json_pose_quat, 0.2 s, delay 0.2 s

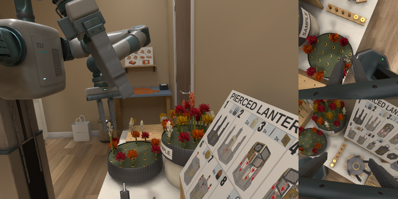R 515 -391 417, 34 16 -93, 43 -90 0, 128. L 394 -111 209, 12 -17 -98, -83 -56 0, 25. Base. Camera 613 -780 475, -8 97 -23, 100 7 -5
{"right": {"position": [0.515, -0.391, 0.417], "rotation": [0.043, -0.957, -0.218, -0.188], "gripper": 0.128}, "left": {"position": [0.394, -0.111, 0.209], "rotation": [0.046, 0.880, -0.464, 0.091], "gripper": 0.025}, "base": [0.000, 0.000, 0.000]}

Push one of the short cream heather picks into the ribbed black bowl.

{"right": {"rotation": [0.042, -0.957, -0.218, -0.189]}, "left": {"position": [0.390, -0.117, 0.193], "rotation": [0.048, 0.879, -0.465, 0.093], "gripper": 0.017}}
